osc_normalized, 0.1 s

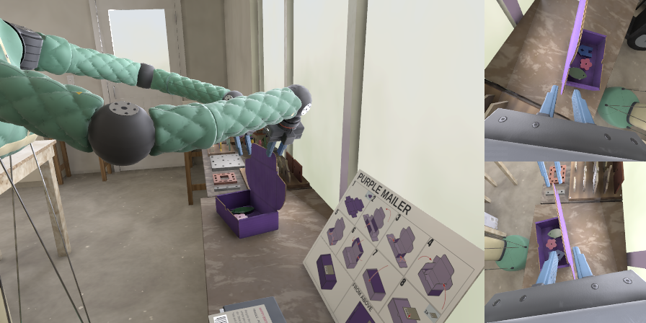R 914 71 261, -22 51 -83, 93 36 -2, 30. L 828 295 204, 15 -48 -87, -94 -35 2, 28. Base. Camera 779 -999 560, 3 96 -29, 100 -4 -4

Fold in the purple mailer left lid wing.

[-0.006, 0.015, -0.036, 0.000, 0.000, 0.000, 0.45, 0.016, -0.027, -0.052, -0.005, -0.002, 0.008, 0.49, 0.000, 0.000, 0.000]
